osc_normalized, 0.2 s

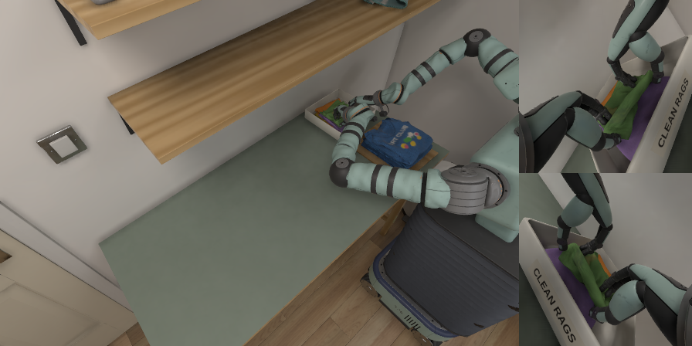R 641 -56 826, 26 6 -96, 91 31 27, 29, tips 13 19 105, 18 60 106, 3 60 105. L 646 42 834, 26 -6 -96, -90 36 -27, 26, tips 12 -20 105, 18 -58 105, 4 -58 105. Base. Camera 63 871 1720, 52 -34 -78, -62 -78 -7

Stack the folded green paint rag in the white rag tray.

[-0.016, -0.005, 0.002, 0.000, 0.000, 0.000, 0.29, 0.000, 0.000, 0.000, 0.000, 0.000, 0.000, 0.000, 0.000, 0.000, -0.011, 0.003, 0.002, 0.000, 0.000, 0.000, 0.36, 0.000, 0.000, 0.000, 0.000, 0.000, 0.000, 0.000, 0.000, 0.000, 0.000, 0.000, 0.000]
